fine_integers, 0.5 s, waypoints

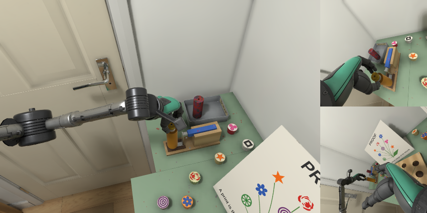R 440 -46 241, -13 99 10, 95 15 -26, 96, tips 15 -12 123, 21 106 124, 4 106 125, -13 107 122, -28 104 102. L 544 365 151, 1 0 -100, -72 -70 -1, 33, tips 15 -23 124, 23 -71 125, 7 -71 126, -10 -40 63, -22 -40 58. Base. Camera 473 -11 691, 7 65 -76, 98 -19 -7
43985,-4562,24149,-11678,-10161,-9476,9600,1493,-1202,12307,2112,10563,12425,394,10631,12533,-1255,10667,12163,-2814,10435,10223,54440,36544,15091,-28877,12235,-127,3292,1545,-2301,12427,2349,-7056,12522,661,-7130,12588,-1002,-4031,6307,-2172,-4011,5779,0,0,0

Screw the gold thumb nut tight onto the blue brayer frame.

43997,-4584,24135,-11676,-10159,-9473,9600,1492,-1200,12307,2112,10562,12425,393,10631,12533,-1256,10666,12164,-2814,10435,10224,54434,36391,15137,-31264,1429,-29,3353,1553,-2289,12428,2349,-7156,12522,661,-7129,12488,-1002,-4029,6572,-2076,-3876,5998,-10,-17,-2
